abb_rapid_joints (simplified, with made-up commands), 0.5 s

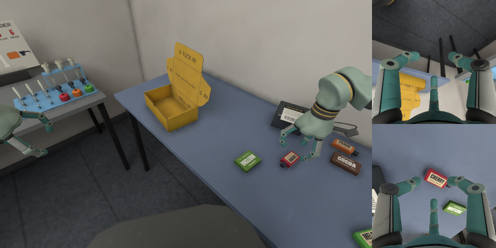R joints 97 81 -98 110 -124 108 63, 388 -462 68, 0 0 -100, -38 93 0, 61, tips 0 -38 147, 33 19 147, -33 19 147. L joints 95 66 -82 107 -117 99 99, 502 340 151, 25 -19 -95, 5 98 -18, 67, tips 0 41 147, 36 -20 147, -36 -21 147. Torso joints 259. Base. Camera 106 -16 520, 72 -14 -68, -19 -98 0
T_ROB_R: MoveAbsJ [97.2,80.7,-97.9,110.1,-123.5,107.6,62.7], v10, fine, tool0;
T_ROB_R: g_MoveTo 60.8;
T_ROB_R: Set_thumb [0.0,-38.3,146.9];
T_ROB_R: Set_index [33.5,19.4,147.2];
T_ROB_R: Set_middle [-33.2,18.8,147.1];
T_ROB_L: MoveAbsJ [94.5,66.4,-82.2,106.7,-116.7,99.0,99.0], v10, fine, tool0;
T_ROB_L: g_MoveTo 66.9;
T_ROB_L: Set_thumb [0.0,41.4,146.9];
T_ROB_L: Set_index [36.1,-20.2,146.6];
T_ROB_L: Set_middle [-36.1,-20.7,146.5];
Set_torso [259.3];
Set_base [0.0,0.0,0.0];

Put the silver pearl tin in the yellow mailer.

T_ROB_R: MoveAbsJ [90.5,80.4,-99.1,109.5,-122.8,98.2,66.2], v100, fine, tool0;
T_ROB_R: g_MoveTo 60.5;
T_ROB_R: Set_thumb [0.0,-38.0,146.8];
T_ROB_R: Set_index [33.5,19.5,147.1];
T_ROB_R: Set_middle [-33.2,19.0,147.1];
T_ROB_L: g_MoveTo 66.5;
T_ROB_L: Set_thumb [0.0,41.8,147.0];
T_ROB_L: Set_index [35.9,-20.2,146.5];
T_ROB_L: Set_middle [-36.2,-20.2,146.5];
